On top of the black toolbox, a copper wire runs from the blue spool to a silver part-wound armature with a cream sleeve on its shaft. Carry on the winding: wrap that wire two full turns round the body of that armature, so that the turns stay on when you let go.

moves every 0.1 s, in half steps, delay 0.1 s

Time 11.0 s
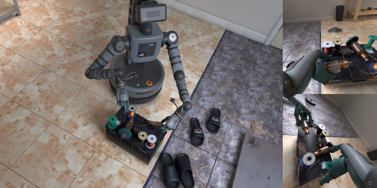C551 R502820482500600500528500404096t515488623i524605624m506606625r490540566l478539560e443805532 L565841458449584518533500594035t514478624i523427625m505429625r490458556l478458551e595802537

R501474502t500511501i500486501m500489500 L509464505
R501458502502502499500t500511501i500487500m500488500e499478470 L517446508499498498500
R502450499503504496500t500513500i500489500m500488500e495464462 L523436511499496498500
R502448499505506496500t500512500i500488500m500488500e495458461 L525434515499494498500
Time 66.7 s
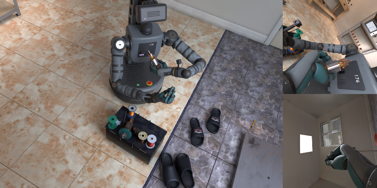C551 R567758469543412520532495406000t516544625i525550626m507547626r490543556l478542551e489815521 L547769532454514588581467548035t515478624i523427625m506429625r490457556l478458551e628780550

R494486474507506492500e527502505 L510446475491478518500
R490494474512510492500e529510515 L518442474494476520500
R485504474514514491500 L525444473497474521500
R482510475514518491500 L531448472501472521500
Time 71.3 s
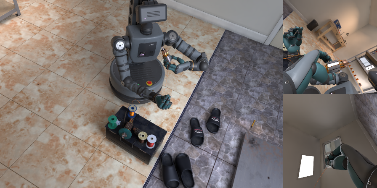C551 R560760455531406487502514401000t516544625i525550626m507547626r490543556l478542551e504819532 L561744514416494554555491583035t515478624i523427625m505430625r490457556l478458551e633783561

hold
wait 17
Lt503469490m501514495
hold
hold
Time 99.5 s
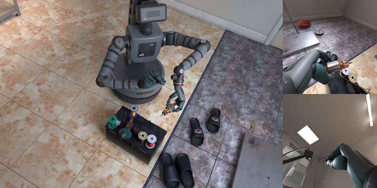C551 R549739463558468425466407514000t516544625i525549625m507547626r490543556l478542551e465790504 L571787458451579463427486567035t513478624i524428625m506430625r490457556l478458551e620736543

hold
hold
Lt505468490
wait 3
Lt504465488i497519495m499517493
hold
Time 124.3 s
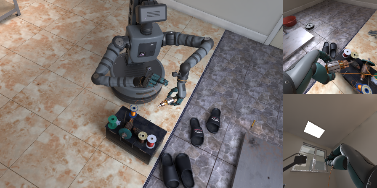C551 R554741464583483447467408478000t516544625i525549625m507547626r490543556l478542551e458786505 L573792476449586495448474582035t513478624i524428625m506430625r490457556l478458551e627737551

R511506508512480506500 L486504535511522495500
R514506511513474505500 L484504545513528494500
R511506510517474503500 L480498547512530497500
R510508506520476500500 L478494548508532498500
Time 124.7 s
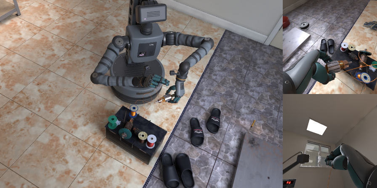C551 R557743466591490460475410464000t516544625i525549625m507547626r490543556l478542551e456785506 L569794484453587512463468587035t513478624i524428625m506430625r490457556l478458551e627738551

R505508502523478498500 L480488547504534500500
R501512493527480496500 L482482546501534502500e509498514
R498512490528480493500 L485476543498532505500
R498512490527482492500 L488472539497528508500
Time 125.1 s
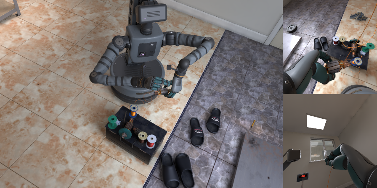C551 R558745467596493473479417448000t516544625i525549625m507547626r490543556l478542551e455784506 L565792494457587525483465592035t513478624i524428625m506430625r490457556l478458551e629738554

R496510491528484489500 L490470536496524511500
R497510493527484487500 L490468531494522512500
R497510495527484487500 L493468528495518513500
R497508493528486484500 L494466525494516516500
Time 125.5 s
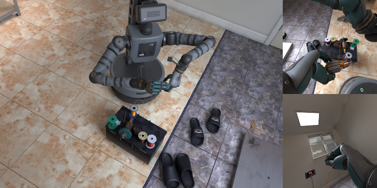C551 R557748465598490484481432429000t516544625i525549625m507547626r490543556l478542551e454786507 L563785502457585531503467595035t513478624i523428625m506430625r490457556l478458551e632739558

R497506493527486483500 L495464522493514519500
R497506495527488483500 L494464520494512520500
R496506495526490481500 L492464517494510520500
R495504494525490479500e505510502 L493466514495508522500
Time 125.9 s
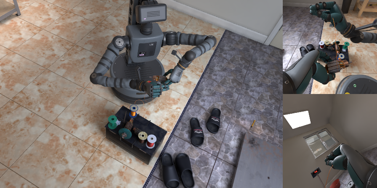C551 R557750464597480490481451415000t516544625i525549625m507547626r490543556l478542551e455789508 L561778506449580532517473595035t513478624i523428625m506430625r490457556l478458551e635742563

R494504492525492479500e507512501 L495464513493504523500
R494504492525494477500e511518504 L496462511493502523500t502466488
R494504492523496478500 L496464506494502525500
R495504489523496478500 L496464502495500527500
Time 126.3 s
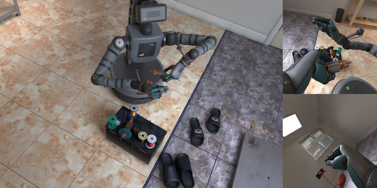C551 R556750462593465490480473406000t516544625i525549625m507547626r490543556l478542551e457792509 L560770509438572530524481595035t513478624i523428625m506430625r490457556l478458551e638746568

R492502488524498475500 L497462499495496527500
R490502489523500474500 L499462498495494527500
R490504489523502474500 L500462496495494527500
R490504489521506474500 L500462491496492529500
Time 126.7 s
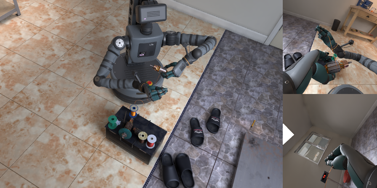C551 R554751460586451483478494403000t516544625i525549625m507547626r490543556l478542551e461797510 L558762509424560527525489596035t513478624i523428625m506430625r490457556l478458551e640749571

R488504488521508474500 L500460487498490529500e503506512
R488506488521508474500 L504460485499488531500
R486506489517512476500 L507460481500484533500
R485506492517514479500 L508462479501484530500
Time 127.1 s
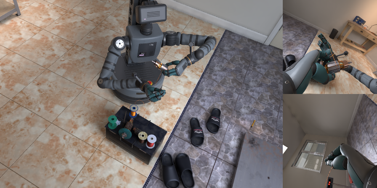C551 R551751456574440470473515405000t516544625i525549625m507547626r490543556l478542551e467802511 L558754506412543520520496598035t513478624i523428625m506430625r490457556l478458551e641751574

R486506493512514483500 L508470480503486525500
R489504496507510488500 L508478483502488519500
R494504496 L505486491
hold
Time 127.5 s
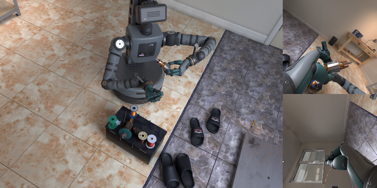C551 R548752454562435457467529410000t516544625i525549625m507547626r490543556l478542551e473806512 L560748501404526511511497599035t512478624i523428625m505430625r490457556l478458551e641754575

hold
hold
hold
hold
hold
R498498501498500501500
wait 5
Lt505466489m500517494
hold
hold
hold
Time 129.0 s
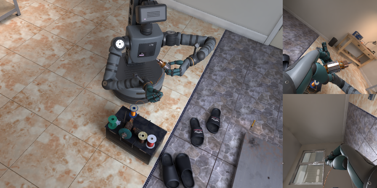C551 R548753454562435456467529410000t516544625i525549625m507547626r490543556l478542551e473806512 L560747500404525510510497599035t512478624i523428625m505430626r490457556l478458551e641754576

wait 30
Lt506465488m500517493
hold
hold
hold
hold
hold
hold
Le500518491
Le500532487
L498498501501500502500e500534487
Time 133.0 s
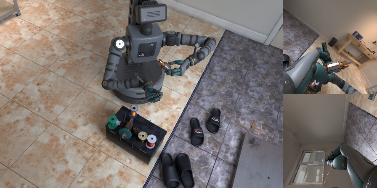C551 R548752454562435456467529410000t516544625i525549625m507547626r490543556l478542551e473806512 L560747501404525510510498599035t513478624i523428625m505430626r490457556l478458551e641755575

Re498502501 Le498532487
Re498502501 Le497532488
Le496536486
Le495538485
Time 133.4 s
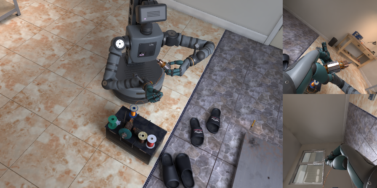C551 R548753454562435456467529410000t516544625i525549626m507547626r490543556l478542551e473806513 L560747500404524510510497599035t513478624i523428625m505430625r490457556l478458551e641762572

Le491538482
Le491538482
Le488540479
Le484544476
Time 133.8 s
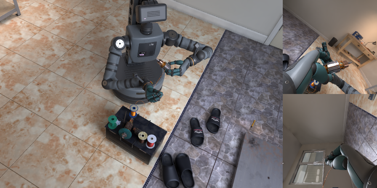C551 R548753454562435456467529410000t516544625i525549626m507547626r490543556l478542551e473806513 L560747500404524510510497599035t513478624i523428625m505430625r490457556l478458551e639770569

Le482544475
Le475550470
Le471548467
R498500501501502497500 L500494500499498503500e471542472
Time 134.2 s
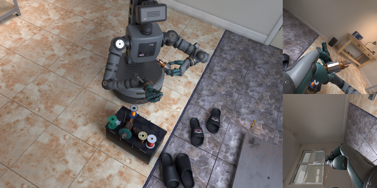C551 R548753454562435456467529410000t516544625i525549626m507547626r490543556l478542551e473806513 L560747500404524510510497599035t513478624i523428625m505430625r490457556l478458551e635780563

R496502500503506496500 L504490494501494506500e478532482
R490504498505512496500 L508484485502490513500e487520491
R485506496507518492500 L514480473505484520500
R482508495507524492500 L517478465508478525500
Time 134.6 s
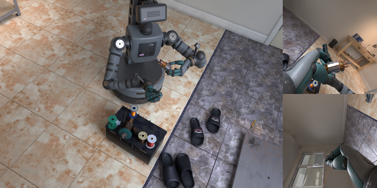C551 R547753453558435452463532413000t516544625i525549626m507547626r490543556l478542551e475807513 L561745498402520506506496600035t513478624i523428625m505430625r490457556l478458551e631787559

R479508497507530497500 L517480461508476523500
R478508500505532502500e533504500 L519484460509476520500
R479506501504534505500e530500499 L519488460510474517500
R481504502502532508500 L517494461509474514500
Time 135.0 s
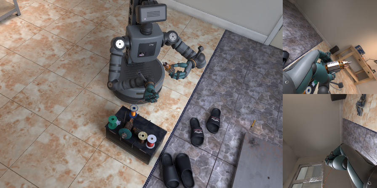C551 R542755452544437436446537425000t516544625i525550626m507547626r490543556l478542551e482809514 L565742489400503491490489599035t513478624i523428625m505430625r490457556l478458551e631788559

R484502503501532511500 L513500463509476509500
R484502503502532513500 L512502465510476506500
R485500505502532513500t499500500i499501500m499503500r500500501l501499501 L510506469509478505500
R486498507502530514500t499499499m499504500r500499505l501498504 L508508470509478505500
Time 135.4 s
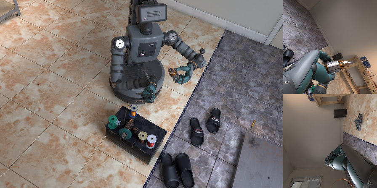C551 R538756452532441426426533442000t516544625i525550626m507547626r490543556l478542551e489809514 L569741480404497472473480594034t513478624i523428625m505430625r490457556l478458551e631786559

R486498507501530517500t499499499i500501500r500498507l501498506 L508510470510478502500
R486498507501530517500t500500499r500498506l500498505e514490491 L506512471511480499500
R488496508501528517500t500502498i499498499m500500499 L507514472510480498500
R490494507500528520500t500503498i499497499r500500501l500500501 L506516475509480496500
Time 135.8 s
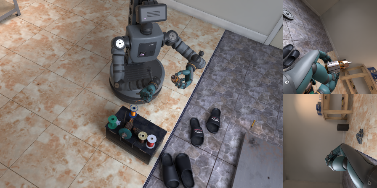C551 R534757453521445419411523461000t516543624i525552626m506550625r490541562l479540556e493808513 L571744472410498457459473587034t513478624i523428625m505430625r490457556l478458551e630785556

R493494508500528522500m500499500r500501499l501501499 L504516476509482496500
R493492508500526522500t500503499r500501498 L504518476511482495500
R494492510498524523500l500501498 L504518476510484493500
R497490508496524524500 L501520479508484489500
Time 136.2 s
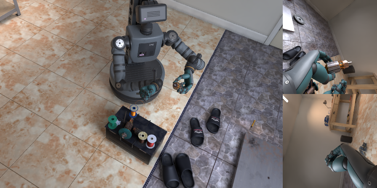C551 R532755454512448415402508481000t516543623i525551626m506550625r490541562l479540556e495806512 L573749466417504445447467578034t513478624i523428625m505430625r490457556l478458551e628785552

R499490507497522526500l500500499 L501522479507484488500
R502490508498520528500r500500499e495490489 L500520480509486487500
R504490509498520528500e492488488 L500522482508488485500
R506490508496518529500 L499520485508488483500
